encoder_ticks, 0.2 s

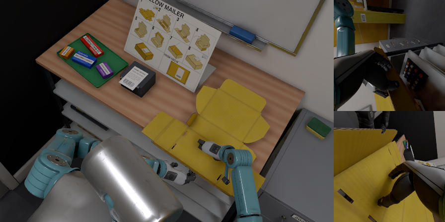R joints 53 17 -47 79 59 -60 -60, 585 -34 778, 38 2 -93, 1 100 3, 75, tips 11 1 124, 18 91 125, 4 91 125. L joints 46 33 -73 124 9 -58 -20, 447 19 800, 72 6 -69, -2 100 7, 45, tips 15 -17 124, 21 -76 125, 5 -76 125. Torso joints 242. Base. Camera -50 -183 1991, 48 28 -83, 56 -83 4
2653,2239,1513,2945,2725,1371,1362,75,11,1,124,18,91,125,4,91,125,2569,2420,1216,3458,2149,1390,1826,45,15,-17,124,21,-76,125,5,-76,125,242,0,0,2048

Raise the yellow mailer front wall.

2644,2238,1508,2937,2727,1371,1355,74,16,3,125,21,91,126,4,92,125,2635,2404,1238,3401,2270,1396,1801,45,15,-17,124,21,-77,125,3,-77,125,242,0,0,2048
